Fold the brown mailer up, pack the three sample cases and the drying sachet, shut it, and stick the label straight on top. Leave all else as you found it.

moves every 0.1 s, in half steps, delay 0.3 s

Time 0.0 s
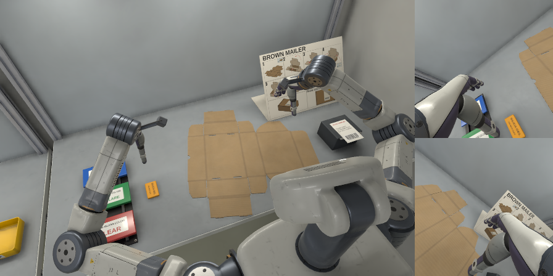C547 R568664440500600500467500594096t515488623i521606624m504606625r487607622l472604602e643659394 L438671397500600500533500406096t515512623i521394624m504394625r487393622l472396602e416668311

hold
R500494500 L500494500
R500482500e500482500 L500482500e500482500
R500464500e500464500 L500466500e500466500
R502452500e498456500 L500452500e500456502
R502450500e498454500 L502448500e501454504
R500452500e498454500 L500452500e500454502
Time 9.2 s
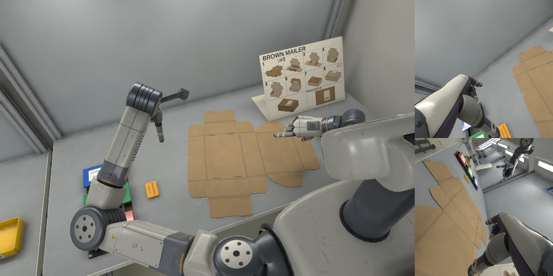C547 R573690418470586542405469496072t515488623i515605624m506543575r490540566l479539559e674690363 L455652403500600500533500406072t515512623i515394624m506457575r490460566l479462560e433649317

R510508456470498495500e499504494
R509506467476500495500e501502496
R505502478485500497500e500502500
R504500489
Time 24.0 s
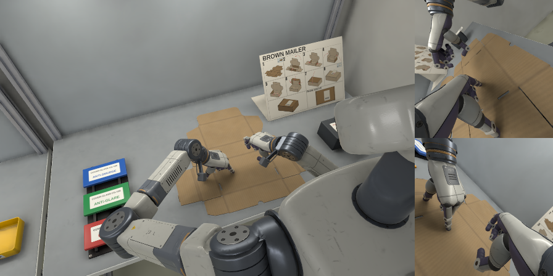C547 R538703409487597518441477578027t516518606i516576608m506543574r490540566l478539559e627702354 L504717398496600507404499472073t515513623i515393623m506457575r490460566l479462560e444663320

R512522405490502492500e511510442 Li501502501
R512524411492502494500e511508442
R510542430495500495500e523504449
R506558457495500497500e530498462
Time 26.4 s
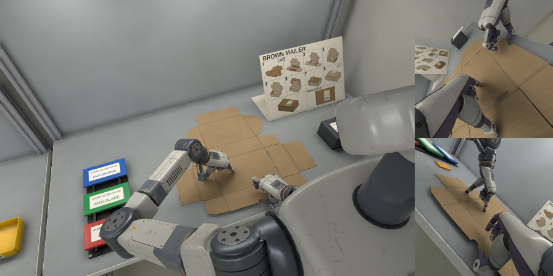C547 R542717375482595525444469577030t516515608i516576608m506543574r490540566l478539559e642704328 L504717398496600508404499471072t515512623i514394623m506457575r490460566l479462560e444663320

R481462560t502497501 Lt501498500
R479474569500500500500
R479492575508500506500 Li505507503
R479510577515500513500 Lt500498501i505508503
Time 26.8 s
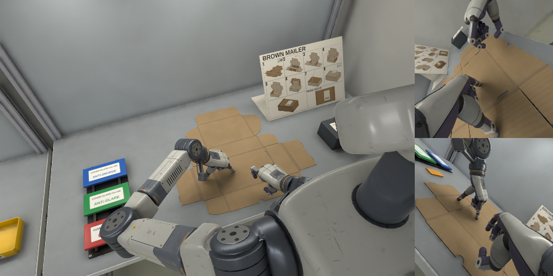C547 R540707382481595526444467576024t514520605i516576608m506543574r490540566l478539559e637705335 L504717399496600508404499471072t515512623i514393623m506457575r490460566l479462560e444663320

R481524568518500514500
R486530555517500512500 Lt500498501i505510503
R491522533 Li505511504
R498504509 Li505512504
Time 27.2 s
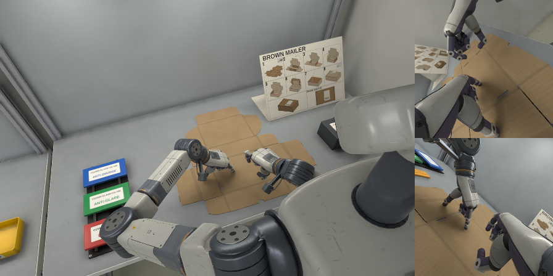C547 R536705398477592531446461575027t516517606i516576608m506543574r490540566l478539559e633705344 L504717399496600508404499471073t515512623i515392623m506457575r490460566l479462560e444663320

R505476488498496499500e508494515 Li505513504
R512452474495492497500e510492524 Li505514504
R518444471493490496500e509490529 Li505515504
R518450471492488494500 Lt499498501
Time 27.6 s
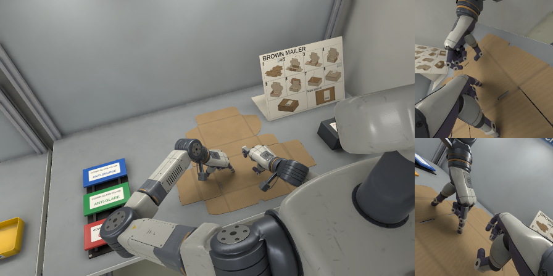C547 R534708405473588538448453571027t516517606i516576608m506543574r490540566l478539559e634704344 L504717399497600508404499471072t516512623i515394623m506457575r490460566l479462560e444663320

R511470485495490495500
hold
hold
R499502502
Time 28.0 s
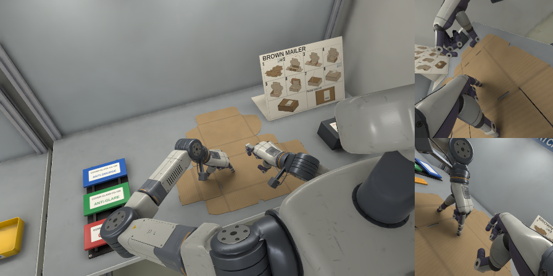C547 R537697399473591532442458569027t516517606i516576608m506543574r490540566l478539559e637702350 L504717399497600508404499471072t515513623i515395624m506457575r490460566l479462560e444663320

hold
hold
R497502503
R497502505
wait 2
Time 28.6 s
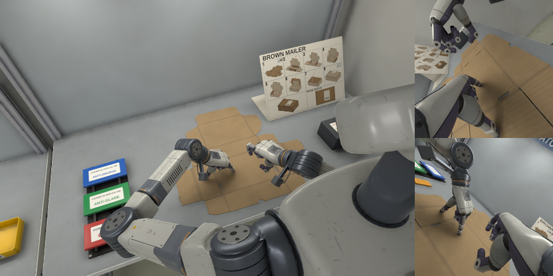C547 R538696398473591531440459568027t516517606i516576608m506543574r490540566l478539559e637702351 L505717399497600508404499471072t515512623i515395624m506457575r490460566l479462560e444663320

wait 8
R505516476492502494500 Lt500497500
R512532448485504487500
R517540432482506484500 Lt500498500i505514504
R519542426479506482500 Lt500500499
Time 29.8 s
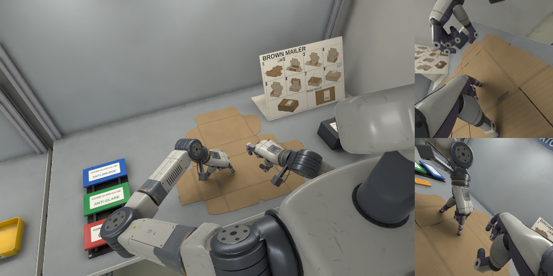C547 R538696398473591531440459568027t516517606i516576608m506543574r490540566l478539559e637702351 L505717399497600508404499471072t515512623i515395624m506457575r490460566l479462560e444663320

R520546421477506481500 Lt499503499
R519550426477504481500e497508460 Lt499505498
R512556448484502485500e509502469 Lt500502500
R507564470490502492500e518500473 Lt500499501
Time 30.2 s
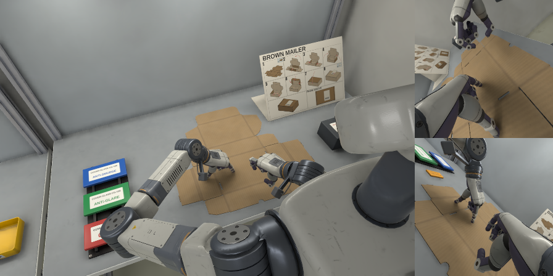C547 R541704384484597520439475575027t516517606i516576608m506543574r490540566l478539559e635704342 L504717399497600508404500471071t515511622i515395624m506457575r490460566l479462560e444663320

R502558489495502497500e520498481
R499544502
R497524513 Lt500499501
R496508519 Lt501498501
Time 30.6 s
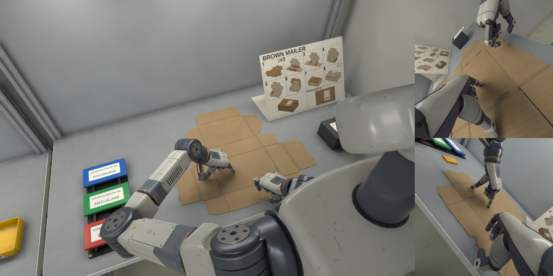C547 R545716371494600508439490579027t516517606i516576608m506543574r490540566l478539559e637705334 L504717399497600508404500471073t515514622i515395624m506457575r490460566l479462560e444663320

R494508526 Li506514504
R492508527
R492508527
R493508524
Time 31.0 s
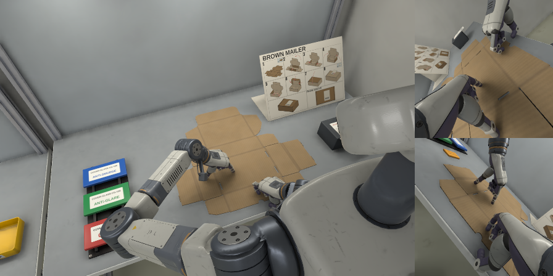C547 R545721372494600507440491579028t516517607i516576608m506543574r490540566l478539559e638705334 L505717399497600508404499471072t515513623i515395624m506457575r490460566l479462560e444663320

R496506517
Lt500498501
R497502513507500504500t499503500
R498496511515500511500t498503499
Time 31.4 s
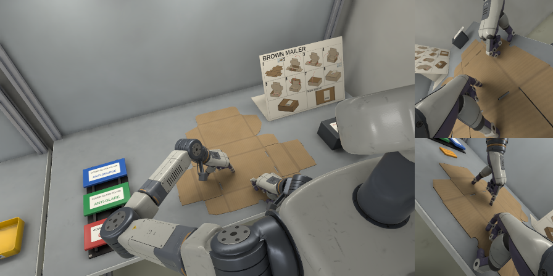C547 R543721376495600506439492579029t517516607i516576608m506543574r490540566l478539559e636705337 L504717399497600508404499471072t515513623i515395624m506457575r490460566l479462560e444663320

R498492511520500514500t498504499
R498488511520500516500t497505498
R496482511520500516500
R497476513520500514500t496506497
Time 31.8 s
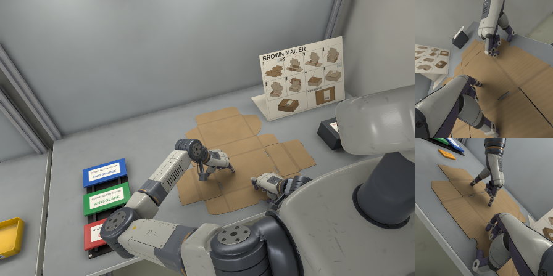C547 R543720376491599511440486579030t518514608i516576608m506543574r490540566l478539559e638705336 L505717399497600508404499471071t515512623i515395624m506457575r490460566l479462560e444663320

R494468520515500511500t496507497
R490460529510500508500t496508496
R485452543502500501500t496508496e471504544 Lt501499500
R480450556495500495500t496508496
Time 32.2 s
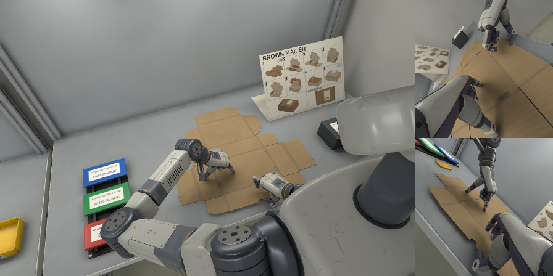C547 R543717377482595524442470576031t518514608i516576608m506543574r490540566l478539559e644704331 L505717399497600508404499470071t515512623i515395624m506457575r490460566l479462560e444663320

R473460570t497506496
R472476581500500500500
R473496585510500506500
R476510582517500512500t500500499
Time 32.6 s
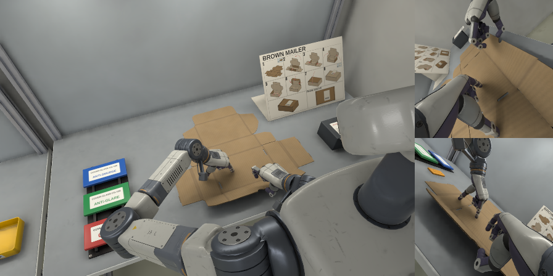C547 R542707383481595525442468575026t515518606i516576608m506543574r490540566l478539559e639704338 L504717399496600508405499470069t515511623i514397624m506457575r490460566l479462560e444663320

R480526573518500514500t500497501 Lt500501500
R484532561515500513500
R490522537510500508500t500495502 Li507512503
R499506513t500495501
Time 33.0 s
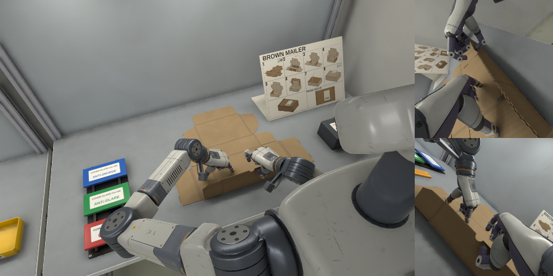C547 R536705399477593530444462573021t514524604i516576608m506543574r490540566l478539559e634703347 L504717399497600508404500470070t516511623i515397624m506457575r490460566l479462560e444663320

R507482496500496498500t500496501e510494514
R512458483495494495500t500496501e512490526 Lt499500499
R517444475495490495500
R518448473495486495500t500498500
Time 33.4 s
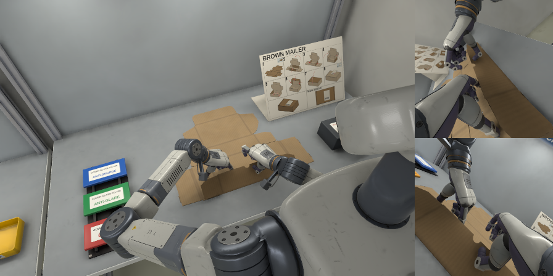C547 R534707406472588537446453570025t516520605i516576608m506543574r490540566l478539559e636703347 L504717399497600508405499470070t516512623i515397624m506457575r490460566l479462560e444663320

R513466485495490497500t500499500
R503488497498496499500t500501500 Lt500500501
hold
hold
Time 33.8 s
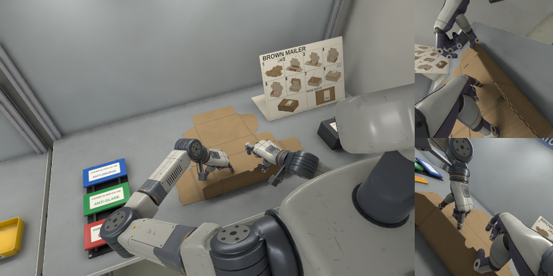C547 R537698401472591532440458568029t516516607i516576608m506543574r490540566l478539559e639701353 L504717399497600508405500470070t515512622i515397624m506457575r490460566l479462560e444663320

hold
Lt501500500
hold
hold
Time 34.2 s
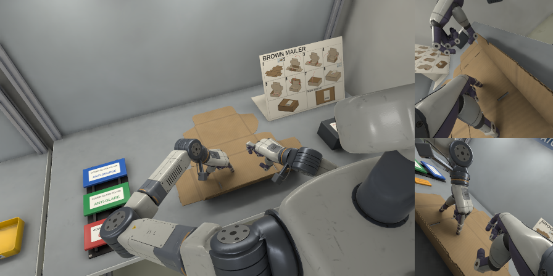C547 R538696400472591530438459567028t516517607i516576608m506543574r490540566l478539559e639700354 L504717399497600508404500470070t515512623i515397624m506457575r490460566l479462560e444663320

Lt501501500
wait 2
R514500515497488497500t501506500i501495500
R532500531494476493500
R543500541493468489500i501495500
R546500545493466489500
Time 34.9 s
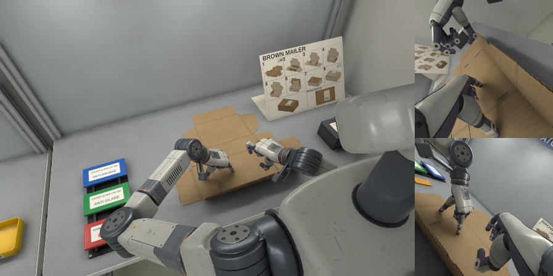C547 R538696400472591530438459567028t516517607i516576608m506543574r490540566l478539559e639700354 L504717399497600508404500470071t515513623i515397624m506457575r490460566l479462560e444663320

R546498547491464490500
R546500545491464490500
R544504549492466492500t500499499i500498499
R542508558494464491500t500502499i500495499m500500498r500500498l501500498
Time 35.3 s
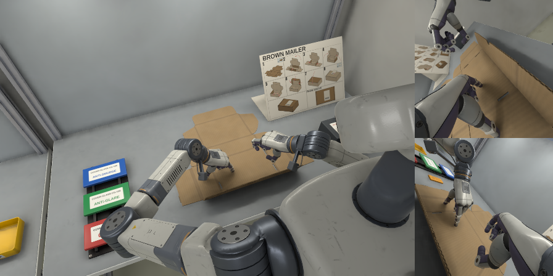C547 R546696407474594521423466554019t517523607i517571608m506543574r490540566l478539559e653689366 L504717399497600508404500470071t515513623i515397624m506457575r490460566l479462560e444663320

R534518574494464491500t500500499i500499500m500500499r500500501l501500500
R523530587496466491500t500501500i499502500m500500501r500500501l500500501
R518538594498466490500m500500501r500500501 Lt500499500
R515540597498464492500
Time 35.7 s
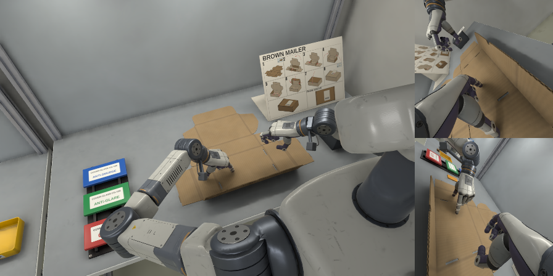C547 R557697418477597509409475532018t517523606i517569607m506544574r490540565l479539559e664673377 L504717399497600508404500470071t515513623i515397624m506457575r490460566l479462560e444663320

R515540599498464492500
R514544595500466492500
R510554576501474494500
R509566553501482496500
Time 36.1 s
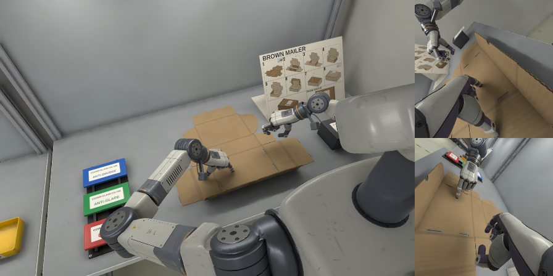C547 R562704437482598501402482508018t517524606i517570607m506543574r490540566l478539560e657668386 L504717399497600508404500470070t515512623i515397624m506457575r490460566l479462560e444663320

R505562528
R498550509
R491528498
R485512495
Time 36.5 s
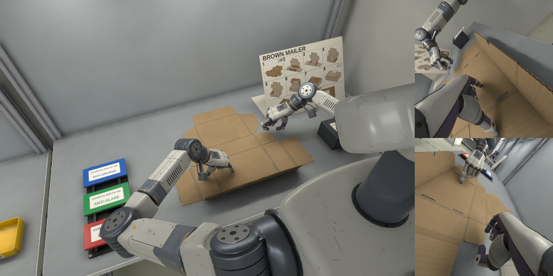C547 R564715453486599497402485488018t517524606i517571607m506544574r490540566l478539560e640668395 L504717399497600508404500470070t515512623i515397624m506457575r490460566l479462560e444663320

R480506492t500499501 Lt500500499
R480506492t501499501 Lt500501499
R480506492 Lt500502499
R480506494 Lt500500501
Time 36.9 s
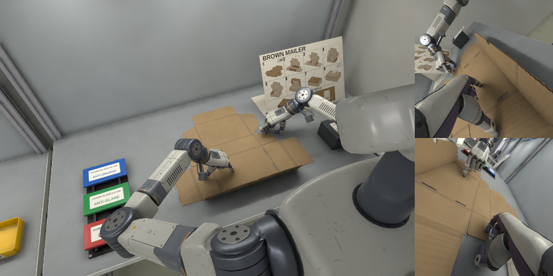C547 R563721454486599498402486487018t516524606i517571607m506544574r490540566l478539560e637669394 L504717399497600508404500470070t515512623i515397624m506457575r490460566l479462560e444663320

R486506495t501500501
R489506496499500502500 Li506512503
R491500496498500509500
R491492496495500515500t501502500
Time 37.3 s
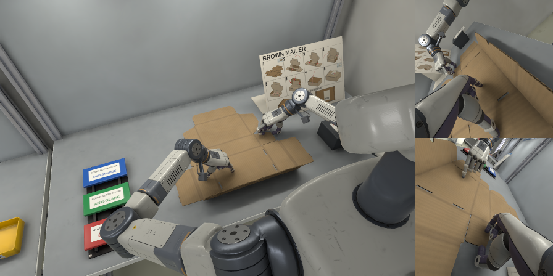C547 R560720453487599499402487487019t516522607i517571607m506544574r490540566l478539560e635670394 L504717399497600508404500470071t515513622i515397624m506457575r490460566l479462560e444663320

R489480496496500519500t502503499
R484468493496500519500t502505498
R473458490t502506497
R460454487500500500500t502507497
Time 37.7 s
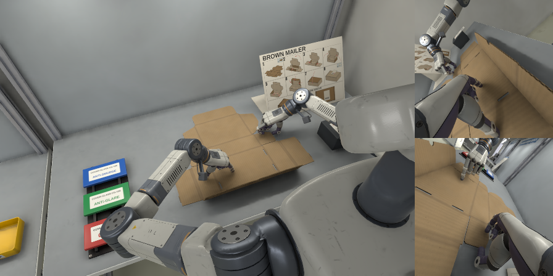C547 R559719453481598497403481487021t516520608i517571607m506544574r490540566l478539560e636670394 L504717399497600508404500470071t515513623i515397624m506457575r490460566l479462560e444663320

R444454480502500489500t503508497
R435462476500498482500t503508498
R440486479497492480500t503508498 Li504510502
R452508489498486482500
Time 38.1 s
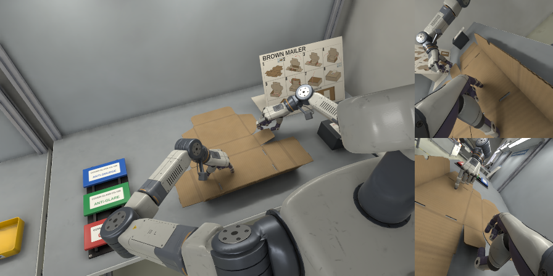C547 R556711452474597497404474487022t516520607i517571607m506544574r490540566l478539560e637670394 L505716399497600508404500471070t515512623i517399625m506457575r490460566l479462560e444663320

R468522495496484484500t501502501 Li503510503
R480528501497484486500t500498503
R489532505499486486500t498494505
R491518506500488490500t499495504
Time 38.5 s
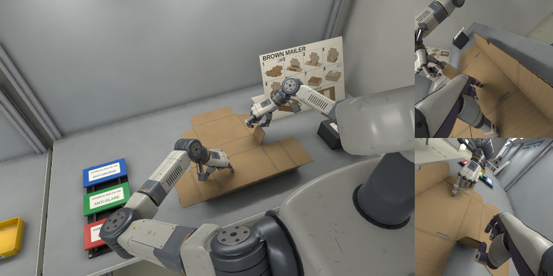C547 R546704448486599496403485483013t518529602i517571607m506544574r490540566l478539560e629665399 L504717399497600508404500471070t515512623i517398625m506457575r490460566l479462560e444663320

R497508503501492494500t498495503
Rt499496503 Li503510502
hold
Rt499499501
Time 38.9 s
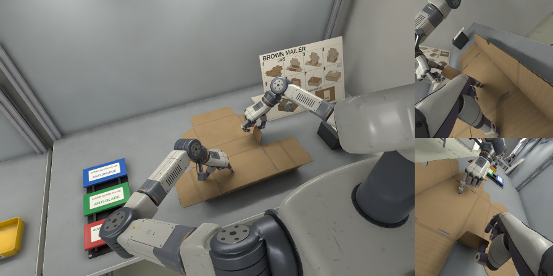C547 R543708448496600494404495472015t518527605i517571607m506544574r490540566l478539560e620662401 L504717399498600508404500471070t515512623i516398625m506457575r490460566l479462560e444663320

Rt499500500
R499504502t499501499 Li502510502
hold
Rt500501498
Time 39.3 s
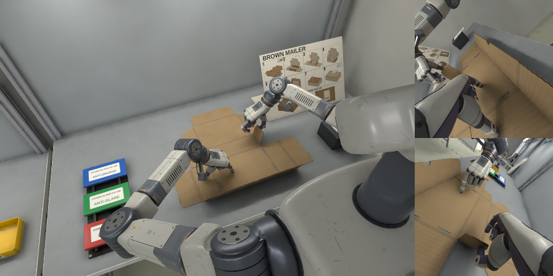C547 R543708448498600494405497470020t517522608i517571607m506544574r490540566l478539560e619662401 L504717399497600508404500471070t515512623i516398625m506457575r490460566l479462560e444663320

Rt500502498
hold
hold
hold
hold
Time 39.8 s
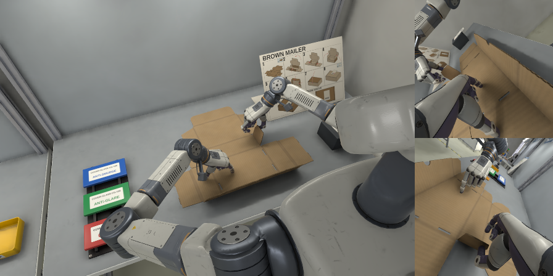C547 R543709448498600494405497470019t517523606i517571607m506544574r490540566l478539560e619662401 L504717399498600508404500471070t515512623i516398625m506457575r490460566l479462560e444663320

hold
Rt500502500
hold
hold
Li502510503
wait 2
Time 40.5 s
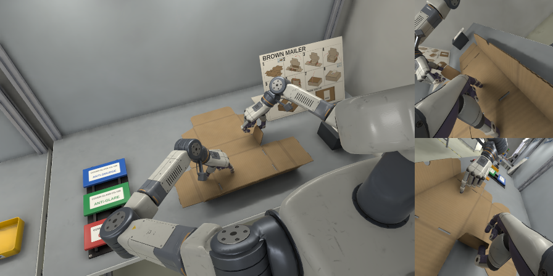C547 R543709448498600494405496470018t517524606i517571607m506544574r490540566l478539560e619662401 L504717399498600508404500472070t515512623i516398625m506457575r490460566l479462560e444663320

hold
hold
Rt501500500
hold
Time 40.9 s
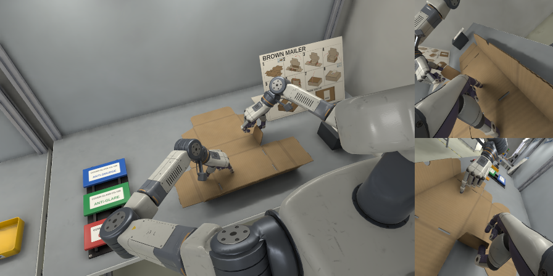C547 R543709448498600494405496470018t517524607i517571607m506544574r490540566l478539560e619662401 L504717399498600508404500472070t515512623i515399625m506457575r490460566l479462560e444663320

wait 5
Rt500500499
Li503509502
hold
hold
Rt499501500 Lt500499500
Rt499500501i500496501
R501502504500500498500 Li503510502
R503502503500498498500i500495500
R503502505500496498500i501495500
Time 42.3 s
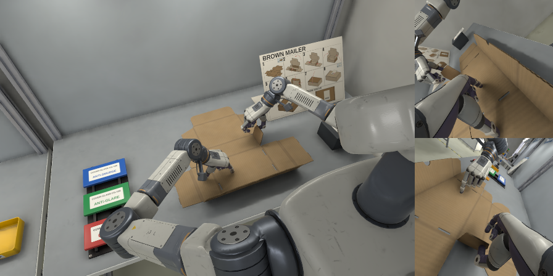C547 R543709448498600494405496470018t517524606i517571607m506544574r490540566l478539560e619662401 L504717399498600508404500472070t515512623i515398625m506457575r490460566l479462560e444663320

R503504505i501495500 Lt500501500
R501504504500498498500i500495500
R503504503500496498500i500495500
R503502503501496498500i500495500
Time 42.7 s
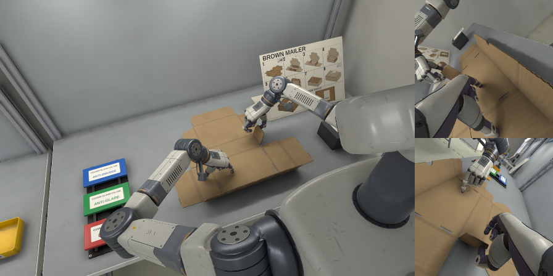C547 R544708448499600494405498468016t516523607i518564608m506543574r490540566l478539560e619661402 L505717399498600508404500472069t515512623i515398624m506457575r490460566l479462560e444663320

R503502503i501495500
R503502503500498498500i501494500
R503504503500496498500i501494500
R501504504i500495499
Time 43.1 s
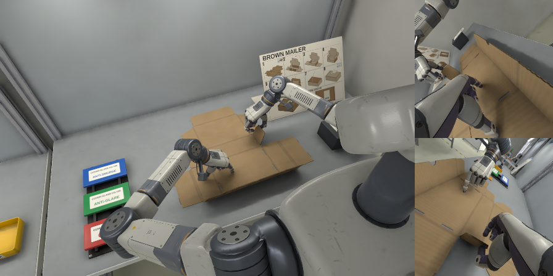C547 R544708448501600495406499466013t516523607i518559608m506543574r490540566l478539560e618661402 L505717399498600508404500472070t515513623i515398624m506457575r490460566l479462560e444663320

Rt501504499i500499498l501500499
Rt501508497i501497496m500500497r500500497l501500497
Rt501511496i501494495
Rt501509497i501493496m500500497r500500497l501500497
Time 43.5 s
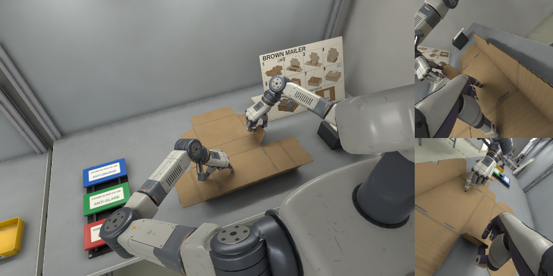C547 R545709448502600495407500464009t516523607i519552608m506543574r490540566l478539560e618660402 L505717399498600508404500472070t515513623i515398624m506457575r490460566l479462560e444663320

R498500500t501509497i501493497m500500497r500500497l501500497
R501496496507500503500t501507498i501492498m500500497r500500497
R505492488515500505500t501507497i502491496m500500497r500500497l500500498e550510494
R510490481518500506500t501508496i502489494m500500497r500500497l500500498 Lt500499500
